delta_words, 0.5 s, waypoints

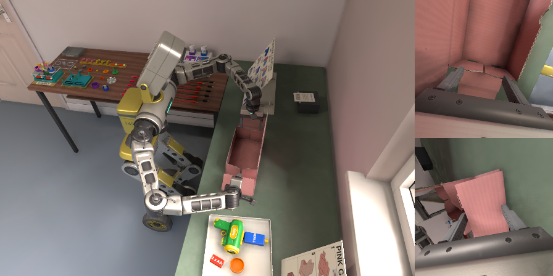R 88 1129 712, 20 64 74, -17 77 -62, 77. L 175 1086 1031, -2 99 -11, -97 1 26, 86. Base. Camera 1942, -4 75 66, 100 5 0

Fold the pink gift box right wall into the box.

R right 3 up 2 away 7 tipnear 2 tipleft 1 close 1 L right 1 down 21 away 1 tipaway 1 tipleft 1 open 1 B500500500
